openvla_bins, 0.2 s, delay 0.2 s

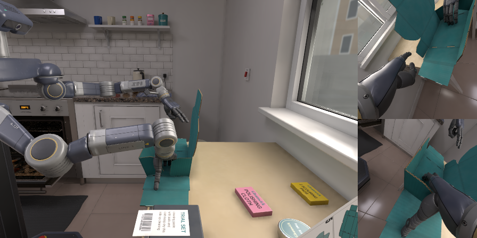R -69 213 775, -7 97 24, 2 -24 97, 96, tips 20 -32 113, 21 130 107, 4 131 108, -13 131 105, -30 123 86. L -41 18 1162, 4 98 22, -73 -12 67, 50, tips 27 -83 87, 27 -143 97, 4 -153 102, -10 -37 59, -21 -38 54. Base. Camera 1231, 1 -97 -26

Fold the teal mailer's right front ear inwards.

128 128 128 128 128 127 255 129 129 128 128 128 128 128 128 128 128 128 128 128 128 128 128 128 128 128 128 128 132 128 128 128 128 128 128 128 128 128 128 128 128 128 128 128 128 128 128
